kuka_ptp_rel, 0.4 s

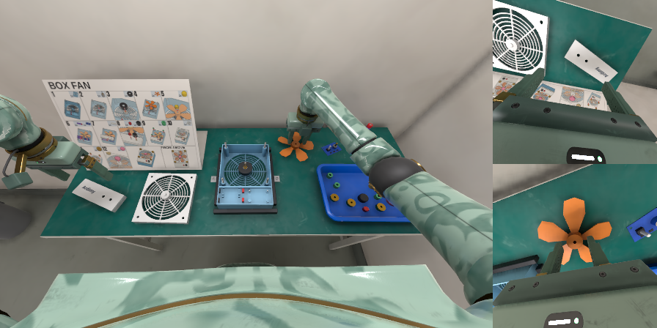R joints 57 18 -41 66 81 -120 72, 582 -206 38, 0 0 -100, -7 -100 0, 46. L joints 45 84 -46 115 112 -100 60, 387 430 142, 0 0 -100, 2 100 0, 110. Torso joints 293. Base. Camera 153 -1 564, 53 -1 -85, -2 -100 0

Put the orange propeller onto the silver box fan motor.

R: PTP_REL {A1 -0.58, A2 -0.45, A3 -0.32, A4 -1.46, A5 -1.89, A6 2.54, A7 -1.86}
